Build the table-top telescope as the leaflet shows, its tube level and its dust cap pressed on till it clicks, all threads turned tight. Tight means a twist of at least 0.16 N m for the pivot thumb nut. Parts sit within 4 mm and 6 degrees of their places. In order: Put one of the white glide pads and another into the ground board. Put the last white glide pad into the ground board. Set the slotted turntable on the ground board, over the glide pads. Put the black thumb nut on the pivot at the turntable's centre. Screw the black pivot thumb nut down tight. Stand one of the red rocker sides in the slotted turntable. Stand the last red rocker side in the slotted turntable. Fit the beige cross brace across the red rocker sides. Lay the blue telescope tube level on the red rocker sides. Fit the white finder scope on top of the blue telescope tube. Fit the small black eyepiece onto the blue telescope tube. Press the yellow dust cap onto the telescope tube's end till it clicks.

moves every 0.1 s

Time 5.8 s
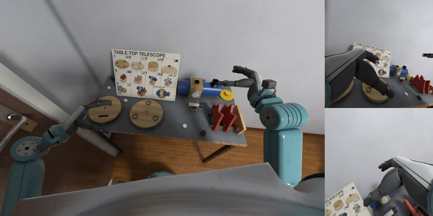C556 R565579340437533570574498568096t515488623i523605624m506606625e584608231 L446601305589542518508525404096t515512623i524395624m506394625e414606205

hold
hold
Li501500500
Li502500500m501500500
Lm502500500
hold
hold
Li501500500
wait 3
Ri501500500
Ri502500500m501500500
Rm502500500
Rm502500500
hold
Ri501500500
hold
Ri500498501 Li500502501
R499501504500499500500t500505501i500491501m500494500 L502502502499500501500t500495501i500509501m500506500
R496503509500497499500t500511501i500486501m500488500 L505505506499500502500t500489501i500514501m500512500
R491506519499493497500t500512501i500488500m500488500 L510510513497501504500t500488501i500512500m500512500
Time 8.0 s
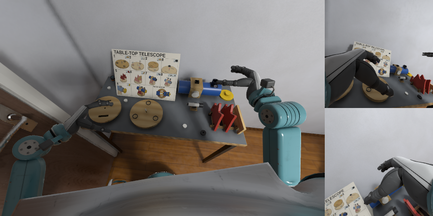C556 R564580342435533569572497569089t515494624i524596626m506600625e585608233 L447602307588543518507525403089t515506624i524405626m506400625e414606206

R486511531499488496500t500513500i500490500m500488500 L516516521494502508500t500487500i500510500m500512500
R479516541499483494500t500512500i500489500m500488500 L523523529490503512500t500488500i500511500m500512500
R473521546498478492500t500512500i500489500m500488500 L528528535488503515500t500488500i500511500m500512500
R468526544498475491500t500512500i500489500m500488500 L527528535488503516500t500488500i500511500m500512500
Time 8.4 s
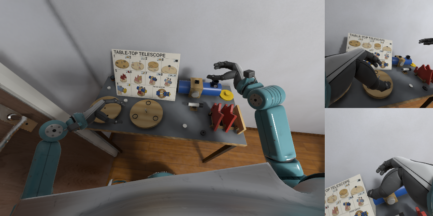C556 R556585355426539554557494582062t515508624i524583626m506586625e595603249 L454610316583556509501514401062t515493624i524417626m506414625e412607221

R465530538498474490500t500511500i500495500m500489500 L524524531490503514500t500489500i500505500m501511500
R463534523498474490500t500508500i500495500m500495500 L519518522493502510500t500492500i500505500m501505500
R463537505498473490500t500502500m500496500 L512511514496501506500t500498500m500504500
R466537486498473490500t500499500i500498500m500499500 L506505507t500501500i500502500m500501500
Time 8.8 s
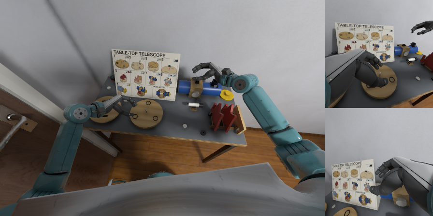C556 R539602366417554517515491599040t515520625i524574626m506575625e602593268 L463620328571570497495500400040t515480625i524426626m507426625e415607236

R471533470498473490500t500505499i500496499m500496499e502494508 L502502502t500496499i500504499m500504499
R476529457498473490500t500502500i500499500m500499500 Lt500498500i500501500m500501500
R480525451498474490500t500504500i500498500m500498500 Lt500496500i500502500m500502500
R485521451498477491500t500499500i500501500m500501500 L500500500t500501500i500499500m500499500
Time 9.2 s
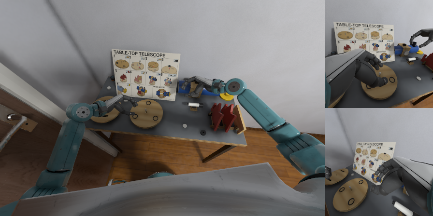C556 R528615348426566484475495597035t515522624i524572625m506572625e604591269 L464621328571571497495500400035t515478624i524428625m507428625e415607237

R488517455498481493500 Lt500501500m500499500
R492512465498487496500
R495507477499492497500
R498503488499495498500
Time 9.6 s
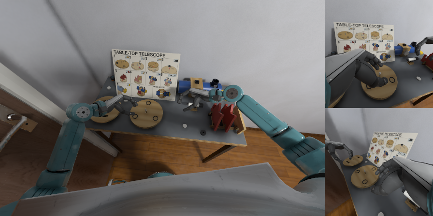C556 R525621332436571469455499589037t515521624i524572625m506573625e607590266 L464621328571571497495500400037t515479624i524428625m507427625e415607237

hold
hold
hold
B501501495
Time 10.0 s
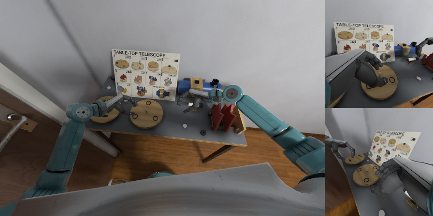C556 R525621331438571467453500589037t515521624i524573625m506573625e607590266 L464621328571571497495500400037t515479624i524428625m507427625e415607237

B505504483
B511508466
B516512451
B518514441
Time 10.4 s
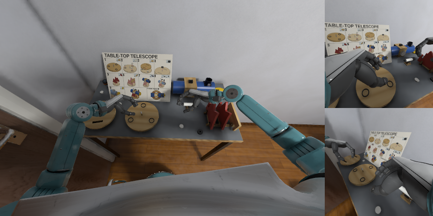C556 R525621331438571467454500589037t515521624i524573625m506573625e607590265 L464621328571571497495500400037t515479624i524428625m507427625e415607240

B520515436
B521516435
B519515439
B516512447
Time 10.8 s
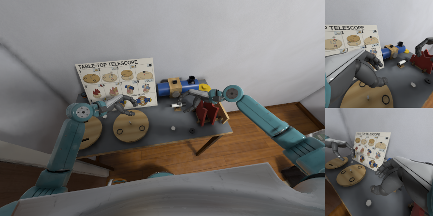C556 R525621331438571467454500589037t515521624i524573625m506573625e607590266 L464621328571571497495500400037t515479624i524428625m507427625e416607237

B513509459
B508506475
B503502491
hold
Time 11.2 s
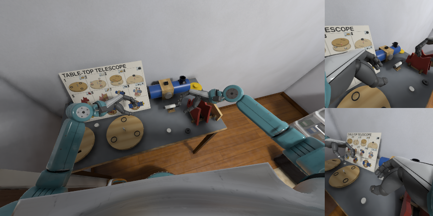C556 R525621331438571467454500589037t515521624i524573625m506573625e607590266 L464621328571571497495500400037t515479624i524428625m507427625e416607237

hold
hold
hold
hold
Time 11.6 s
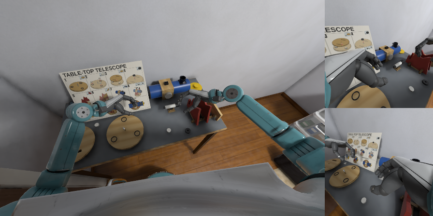C556 R525621331438571467454500589037t515521624i524573625m506573625e607590266 L464621328571571497495500400037t515479624i524428625m507427625e415607237

hold
R497503498502498498500 L494502500501502501500
R493508494504495496500 L487504500502505503500
R488514490508491493500 L475507500504510506500
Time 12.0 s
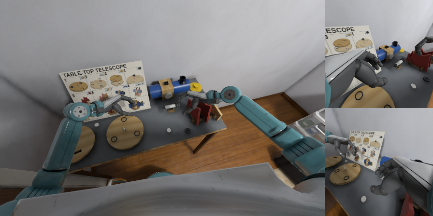C556 R523624330442575467449498586037t515521624i524573625m506573625e606590266 L460622328568573495490502401037t515479624i524428625m507427625e413606237

R484518487512488489500 L465510500507515508500
R482520485514485487500 L459512500509520510500
R482520485515484486500 L457513499510522512500
R483521486515484486500 L457513499510523513500
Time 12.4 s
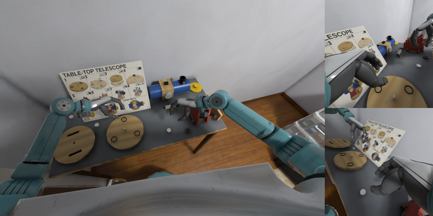C556 R517633324465590475430493572037t515521624i524573625m506573625e602592268 L442628327553584487460511409037t515479624i524428625m507427625e402600241

R484522486515484486500 L459512499510523513500
R485523487515484486500 L461512499510524513500
R486525487515484486500 L461514499511524513500
R489528489514484486500 L461515499511523514500
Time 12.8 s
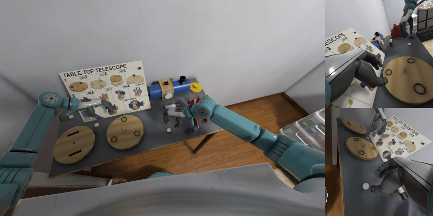C556 R511644319490599491414496551037t515521624i524573625m506573625e597595270 L424634327531594487429513430037t515479624i524428625m507427625e395593248

R492529492512486488500 L461516498510523514500
R496523496508492493500 L460519498510523513500
R499515499504497497500 L460522498510523513500
R500508500501499499500 L466527497509521512500
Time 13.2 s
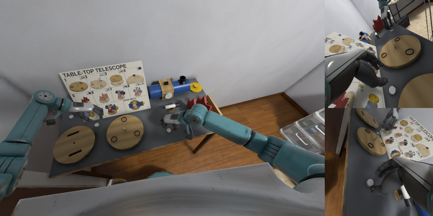C556 R510653318500600500409500541037t515521624i524573625m506573625e593598270 L406643326508599494409506460037t515479624i524428625m507427625e393588254

L473529498508518510500
L485525499505511506500
L495517500502505503500
L500508500501501502500
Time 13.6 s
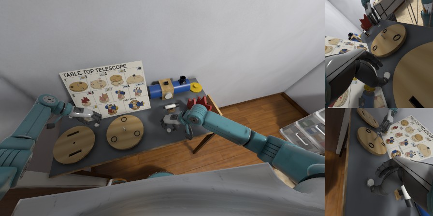C556 R510653318500600500409500541037t515521624i524573625m506573625e593598270 L400653326501600500404501473037t515479624i524428625m507427625e395586258

R500500500
hold
L500500500500500500500
L500501500
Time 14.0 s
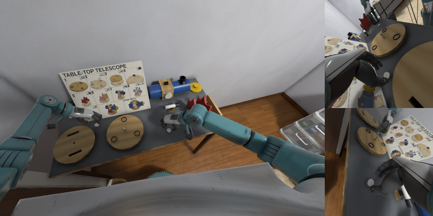C556 R510653318500600500409500541037t515521624i524573625m506573625e593598270 L400653326500600500404500473037t515479624i524428625m507427625e395587258

R499503500 L499504501
R499508500 L499507501
R499514500 L499513501
R499517500 L499517500
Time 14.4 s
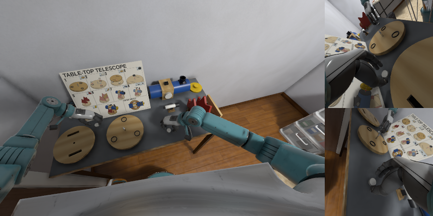C556 R510657318500600500409500541037t515521624i524573625m506573625e591598270 L399657326500600500404500473037t515479624i524428625m507427625e396587260

R499515500 L500515500
R500511499 L500510500
L500505500
L500502500
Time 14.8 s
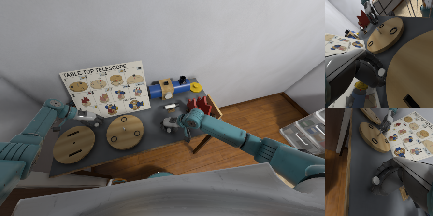C556 R509661317500600500409500541037t515521624i524573625m506573625e590600269 L399661326500600500404500473037t515479624i524427625m507427625e398586263

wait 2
Rt500504500i500496500m500496500 Lt500495500i500505500m500505500
hold
Rt500504500i500496500m500496500 Li500505500m500505500
Rt500504500i500496500m500496500 L501501500t500495500i500505500m500505500
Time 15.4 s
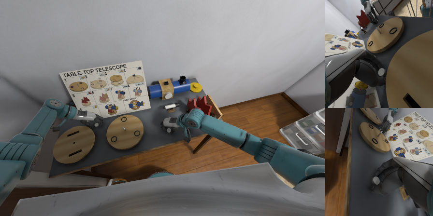C556 R509661317500600500409500541030t515524624i524569625m506569625e590599269 L399661326500600500404500473031t516478625i524432625m507432625e398586263

Rt500504500i500496500m500496500 Lt500494500i500505500m500505500
Rt500504500i500495500m500496500 Li500505500m500505500
Rt500504500i500495500m500496500 Lt499493499i500505500m500505500
Rt500504500i500495500m500496500 Lt499492499i500505500m500505500
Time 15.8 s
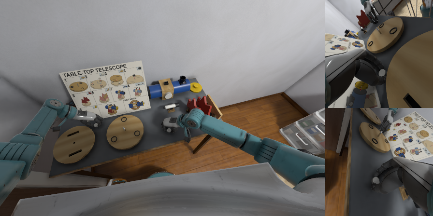C556 R509661317500600500409500541021t515527624i524563625m506564625e590599269 L399661326499600500404500473022t516475625i524438625m507438625e398586263

Rt499500500i500497500m500495500 Lt500495499i500505500m500505500
R500501501t500503499i500499499m500500499 Lt500495499i499501499m500501499
Rt500507498i499498499m500499499 Lt500491498i499502499m500502499
Rt501512497i499496498m500497498 Lt501487497i499504498m499504498
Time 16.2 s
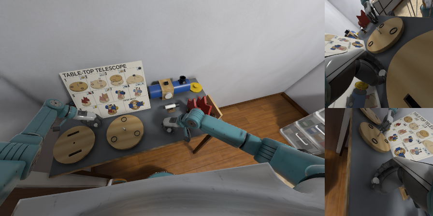C556 R509661318500600500409500541020t515528624i524562625m506563625e590599269 L399661326500600500404500473020t515474625i524440625m507439625e398586263

R500498500 L501498500t501487497
R500492500 L501492500t501487497i499506499m500505498
R497485500500501500500i499495499m500496499 L505485498500496500500i499506498
R491479499500503500500 L513480494500488500500
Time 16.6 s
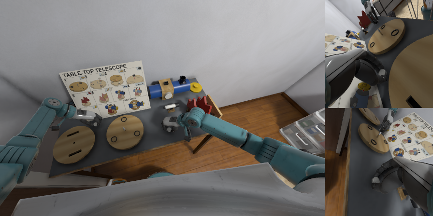C556 R509658317500600500409500542018t516529624i524562625m506563625e591599269 L400657326500600500404500471018t515473625i524440626m507440625e396588259

R484476497500505500500 L521478491500482500500m499506498
R471476495500507500500 L531483488500477500500
R456478494500509500500 L539489486500473499500
R448482493500511500500 L542493485500471499500
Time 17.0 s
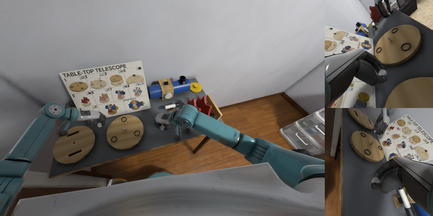C556 R497648316500600500414500551018t516529624i523562625m506563625e581603270 L413650321499600499419499441018t515473625i524440625m506440626e393594240

R445487492500512500500 L541496484501471499500
R444493491500512500500 L539496480501471499500e519519462
R446499492500511500500 L535496474500471499500e527520460
R457509493501508500500 L525498468500473500500e528516456
